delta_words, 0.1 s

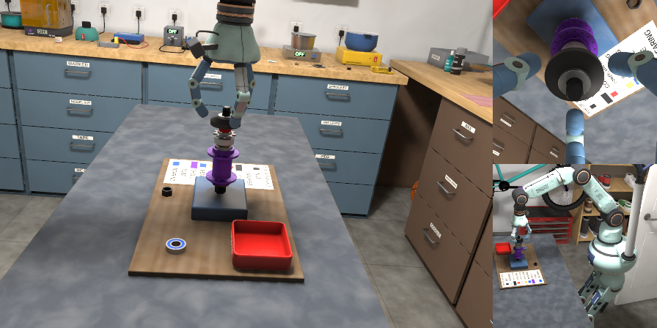R -15 217 718, -1 100 -1, -40 0 91, 62, tips 0 -39 147, 34 20 147, -34 19 146. Base. Camera 1271, 4 40 92, 100 -9 0

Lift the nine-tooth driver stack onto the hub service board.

R down 24 near 1 tipaway 0 open 1t500500500i500500500m500500500
